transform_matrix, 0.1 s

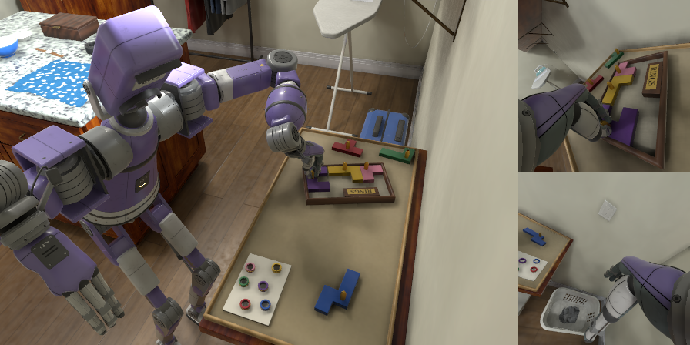R 378 -339 298, 0 0 -100, 100 0 0, 96, tips 15 -12 123, 21 106 124, 4 106 125, -13 107 122. L 393 351 50, 1 3 -100, -16 -99 -4, 4, tips 15 -36 124, 24 -54 126, 6 -56 125, -10 -43 56. Base. Camera 818 -436 854, -47 58 -67, 81 59 -5
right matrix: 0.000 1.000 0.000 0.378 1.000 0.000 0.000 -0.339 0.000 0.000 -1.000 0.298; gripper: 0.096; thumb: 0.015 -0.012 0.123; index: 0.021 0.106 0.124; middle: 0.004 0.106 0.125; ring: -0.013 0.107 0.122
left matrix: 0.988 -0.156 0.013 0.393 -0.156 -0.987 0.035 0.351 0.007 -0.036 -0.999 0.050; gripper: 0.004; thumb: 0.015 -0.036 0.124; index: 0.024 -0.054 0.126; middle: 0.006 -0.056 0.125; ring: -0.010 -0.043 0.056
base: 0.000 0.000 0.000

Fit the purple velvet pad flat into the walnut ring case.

right matrix: 0.000 1.000 0.000 0.378 1.000 0.000 -0.001 -0.339 -0.001 0.000 -1.000 0.298
left matrix: 0.988 -0.156 0.012 0.393 -0.157 -0.987 0.035 0.351 0.007 -0.036 -0.999 0.048; gripper: 0.007; thumb: 0.015 -0.034 0.124; index: 0.024 -0.056 0.126; middle: 0.006 -0.058 0.125; ring: -0.010 -0.042 0.057
